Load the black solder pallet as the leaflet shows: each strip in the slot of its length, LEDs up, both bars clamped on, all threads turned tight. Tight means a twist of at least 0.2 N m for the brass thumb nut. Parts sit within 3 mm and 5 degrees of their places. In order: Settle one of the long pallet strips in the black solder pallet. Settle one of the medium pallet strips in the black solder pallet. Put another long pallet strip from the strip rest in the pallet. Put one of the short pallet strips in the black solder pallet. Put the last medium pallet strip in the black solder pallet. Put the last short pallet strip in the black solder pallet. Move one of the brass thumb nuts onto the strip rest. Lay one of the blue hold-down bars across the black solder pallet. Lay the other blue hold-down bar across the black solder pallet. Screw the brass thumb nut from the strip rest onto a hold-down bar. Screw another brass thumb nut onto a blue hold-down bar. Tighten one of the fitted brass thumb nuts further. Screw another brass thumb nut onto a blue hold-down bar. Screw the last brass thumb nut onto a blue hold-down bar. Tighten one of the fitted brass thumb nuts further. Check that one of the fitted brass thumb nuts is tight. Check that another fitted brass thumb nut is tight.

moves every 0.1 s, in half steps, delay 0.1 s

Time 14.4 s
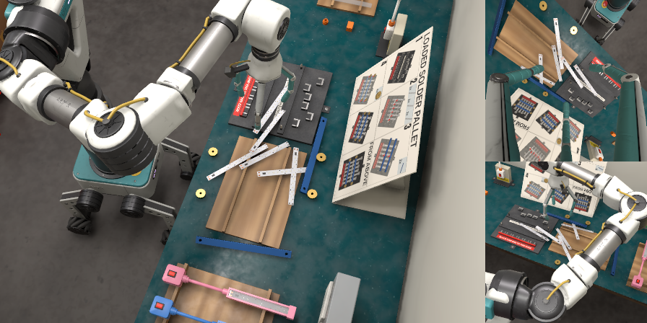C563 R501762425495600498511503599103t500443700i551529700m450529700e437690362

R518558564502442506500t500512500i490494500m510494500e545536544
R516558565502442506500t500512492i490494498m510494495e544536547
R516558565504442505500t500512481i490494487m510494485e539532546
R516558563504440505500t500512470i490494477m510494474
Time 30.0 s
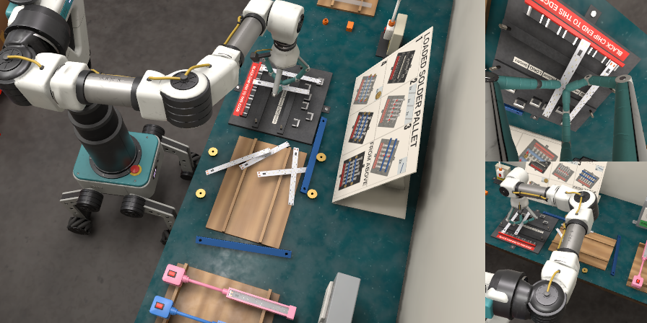C563 R516808469498600500533501594007t500483667i505503667m494504667e461714399

hold
hold
hold
hold
R496508502
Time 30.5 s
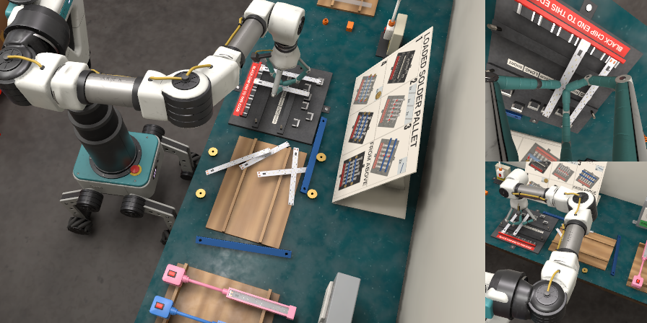C563 R516809470498600500536500593007t500483667i505503667m494504667e461715400

R496516502
R498520501
R499516503
R499510503
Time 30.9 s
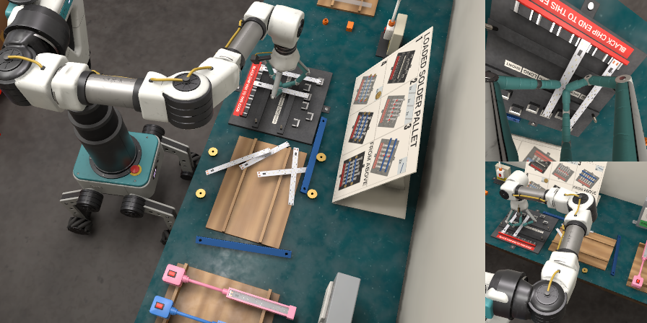C563 R516812469498600500536500593007t500483667i505503667m494504667e461716400

hold
hold
hold
hold
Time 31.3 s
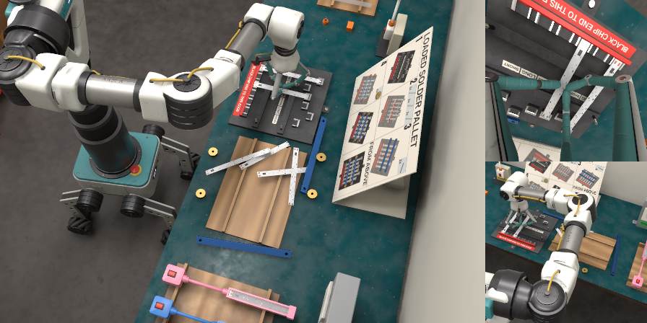C563 R516813470498600500536500593007t500483667i505503667m494504667e461717400

hold
Rt500502499i501500499m500500499
Rt500499500i508504500m493504500
Rt500497500i512507500m488506500
Rt500496501i511506501m489506501
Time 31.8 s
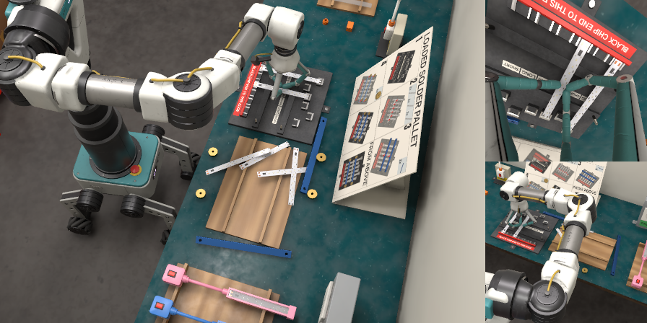C563 R516813470498600500536500593010t500483667i507504667m493505666e461717400

Rt500496501
Rt500499500
hold
hold
